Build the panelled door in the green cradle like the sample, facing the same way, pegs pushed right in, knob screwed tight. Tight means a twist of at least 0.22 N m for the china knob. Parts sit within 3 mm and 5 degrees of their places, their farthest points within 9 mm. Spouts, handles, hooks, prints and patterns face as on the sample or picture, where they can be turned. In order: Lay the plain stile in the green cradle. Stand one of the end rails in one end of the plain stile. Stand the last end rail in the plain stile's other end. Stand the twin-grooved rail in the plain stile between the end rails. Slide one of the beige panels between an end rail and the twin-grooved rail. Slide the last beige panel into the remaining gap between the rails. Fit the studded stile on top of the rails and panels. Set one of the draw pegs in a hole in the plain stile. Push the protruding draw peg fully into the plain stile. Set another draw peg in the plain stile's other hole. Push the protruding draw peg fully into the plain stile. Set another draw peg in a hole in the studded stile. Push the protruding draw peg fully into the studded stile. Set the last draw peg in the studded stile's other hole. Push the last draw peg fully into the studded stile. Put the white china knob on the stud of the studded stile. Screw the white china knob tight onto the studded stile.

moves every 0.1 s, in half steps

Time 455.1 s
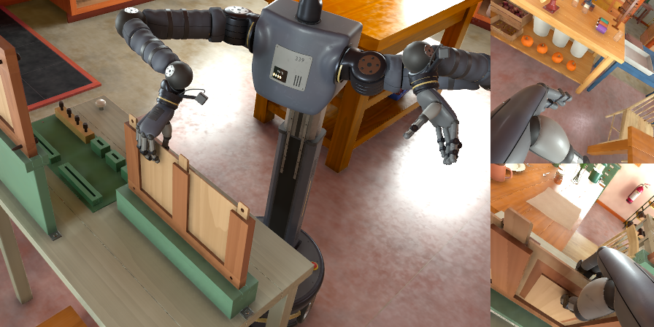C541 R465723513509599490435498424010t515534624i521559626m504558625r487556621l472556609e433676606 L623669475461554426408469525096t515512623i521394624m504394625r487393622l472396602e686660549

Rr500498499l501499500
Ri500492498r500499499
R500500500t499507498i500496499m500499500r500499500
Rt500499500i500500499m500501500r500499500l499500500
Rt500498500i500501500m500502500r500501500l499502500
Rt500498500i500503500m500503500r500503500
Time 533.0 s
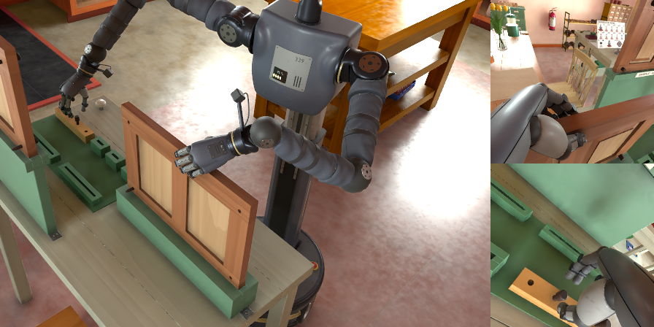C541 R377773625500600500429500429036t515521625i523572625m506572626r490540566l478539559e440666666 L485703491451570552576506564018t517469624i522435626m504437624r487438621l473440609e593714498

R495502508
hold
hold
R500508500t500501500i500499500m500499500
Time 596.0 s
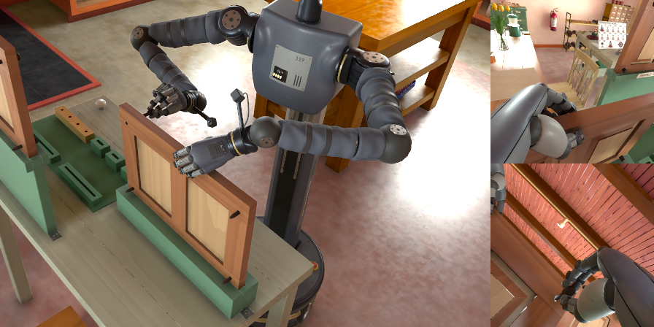C541 R458709544433509426513404476009t516533624i524556625m506557625r490543556l478542551e436708646 L484703491450570551576506565018t517465623i522431626m504433626r486434622l473436609e607680489

R507500508
Rt500510497i499496499m500494497
Rt500508498i500497500m500494498
hold
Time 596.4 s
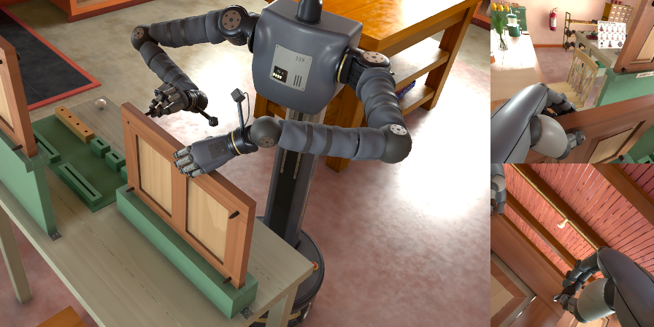C541 R459709545433509426513404476009t516533624i524556625m505557625r490543556l478542551e436708646 L485703491451570551576506565018t516466623i521432626m504433626r486434622l473436609e607680489

hold
Rt500506498i499498499m500496498
Rt500502499i500500499m500499499
Rt500499500i500501500m500501500
Rt500498500i500502500m500502500
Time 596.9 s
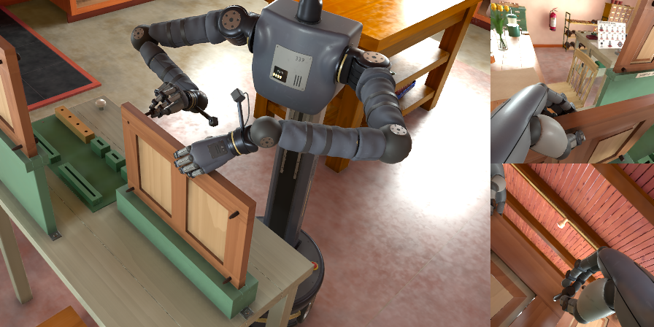C541 R459709545433509426513404476011t515532624i524556625m505558625r490543556l478542551e436708646 L485703491451570551576506565018t516466623i521432626m504433626r486434622l473436609e607680489

Rt500497500i500504500m500503500
Rt500496500i500505500m500504500
Ri500508500m500506500r500498504l500498504
Rt500499500r500499503l500499503 Lt499469484r501503499l500502499
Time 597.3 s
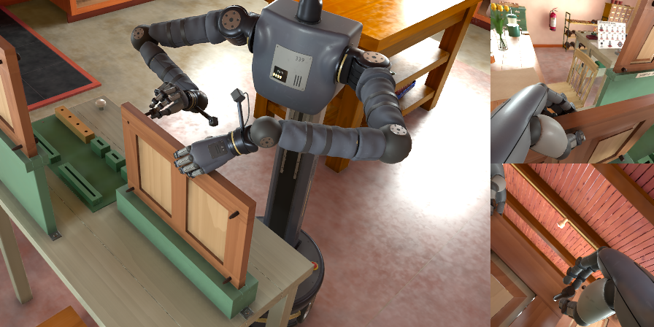C541 R459709545433509426513404476022t515527624i524564625m505564625r490542558l478541553e436708646 L485703491451570551576506565018t516466623i521432626m504433626r486434622l473436609e607680489

Rm501503500r500498506l501498505
Rr500500504l501500503
Rr500500504l500500503
R500500500r500500502l500500502
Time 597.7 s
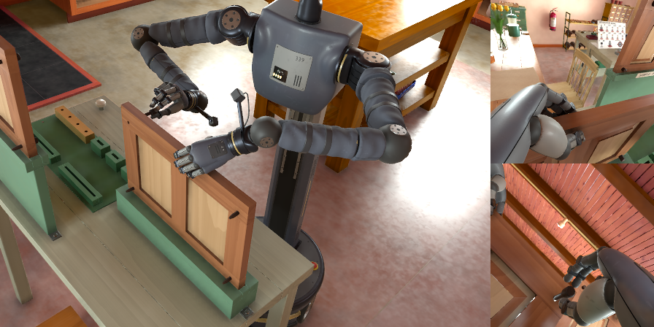C541 R459709545433509426513404476023t515528624i524566625m506566625r490541563l478540557e436708646 L485703491451570552576506565018t516466623i521432626m504433626r487434622l472436609e607680489

R504502504498502502500r500500502
R511502509496506504500r500500502l500500501
R515504515494508506500l500500501
R515504517494508506500r500499501
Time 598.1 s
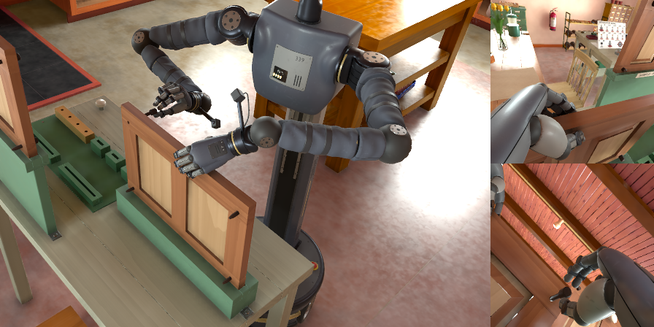C541 R461709547430504429516404479023t515528624i524566625m506566625r490541565l478540559e437710645 L485703491451570552576506565018t516466623i521432626m504433626r487434622l472436609e607680489

R513502513494508504500r500499501
R509502507l501499501
hold
R498500500
hold
